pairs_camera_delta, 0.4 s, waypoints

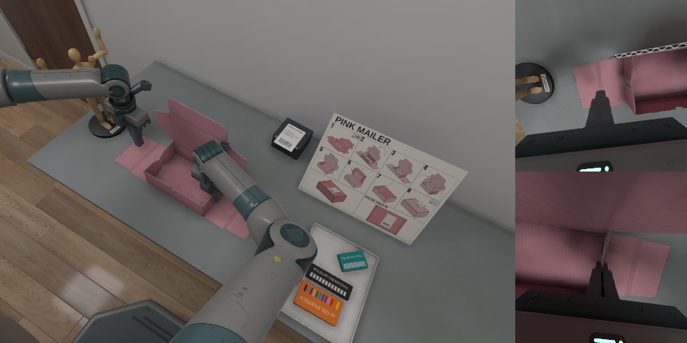R -141 88 997, -5 49 87, 86 47 -21, 2. L -404 -101 1002, -10 54 84, 86 47 -21, 0. Base. Camera 918, 10 -54 -84

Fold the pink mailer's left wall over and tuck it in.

R: position x=+1 y=+6 z=+9 rotation rx=-1.4 ry=+2.2 rz=-1.1 grip=-2 | L: position x=-78 y=-18 z=+57 rotation rx=-0.6 ry=+2.9 rz=+5.2 | base forward=+0 left=+0 turn_left=+0.0
